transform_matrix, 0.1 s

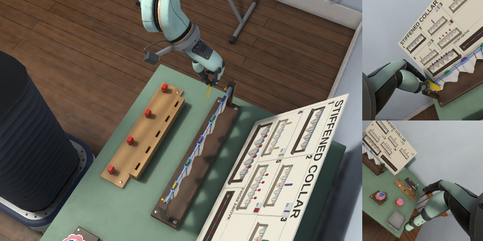R 468 -286 383, 0 0 -100, 100 0 0, 81, tips 13 -10 103, 18 89 104, 3 90 105. L 651 259 186, 10 1 -99, -99 -12 -10, 0, tips 12 -35 104, 14 -46 105, 5 -38 52. Camera 819 -183 904, -22 40 -89, 88 48 0
right matrix: -0.001 1.000 -0.002 0.468 1.000 0.001 0.001 -0.286 0.001 -0.002 -1.000 0.383; gripper: 0.081; thumb: 0.013 -0.010 0.103; index: 0.018 0.089 0.104; middle: 0.003 0.090 0.105
left matrix: 0.121 -0.987 0.105 0.651 -0.993 -0.121 0.008 0.259 0.005 -0.105 -0.994 0.186; gripper: 0.000; thumb: 0.012 -0.035 0.104; index: 0.014 -0.046 0.105; middle: 0.005 -0.038 0.052

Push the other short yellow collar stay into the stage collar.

right matrix: 0.001 1.000 -0.003 0.468 1.000 -0.001 0.002 -0.286 0.002 -0.003 -1.000 0.383
left matrix: 0.120 -0.986 0.114 0.677 -0.993 -0.119 0.014 0.273 0.000 -0.115 -0.993 0.189; thumb: 0.013 -0.043 0.102; index: 0.015 -0.039 0.103
